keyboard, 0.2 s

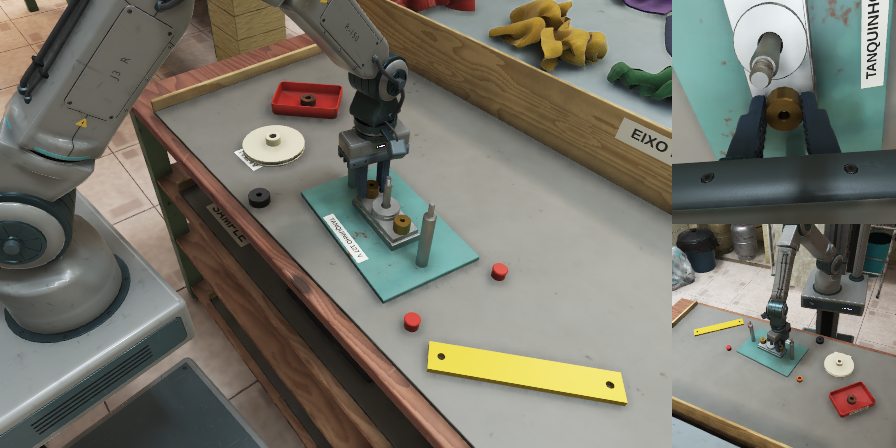R 65 597 698, 1 100 0, -92 1 -40, 27. Base. Camera 661, 0 70 71, 100 0 0

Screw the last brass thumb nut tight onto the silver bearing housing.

> d1 e19 x10
